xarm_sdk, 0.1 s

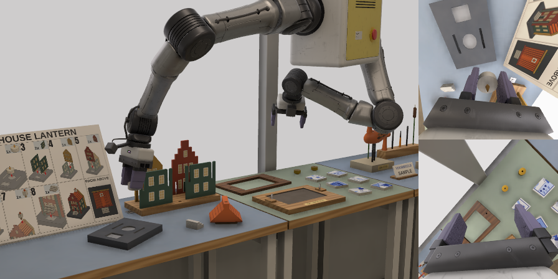R 239 -132 214, 33 -34 -88, -81 -57 -8, 94. L 343 581 128, 6 21 -98, 97 -26 0, 36. Base. Camera -812 1818 582, 57 -80 -19, -81 -58 0
right.set_servo_cartesian([238.8, -132.0, 214.2, -174.6, -28.1, -57.4])
right.set_gripper_position(850)
left.set_servo_cartesian([343.0, 580.9, 127.6, 179.8, -12.7, 75.1])
left.set_gripper_position(321)
base.move(0.0, 0.0, 0.0)

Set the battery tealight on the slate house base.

right.set_servo_cartesian([238.8, -132.1, 214.2, -174.6, -28.1, -57.3])
left.set_servo_cartesian([323.8, 612.9, 93.6, 180.3, -12.4, 75.5])
left.set_gripper_position(0)
base.move(0.1, 0.0, 0.0)
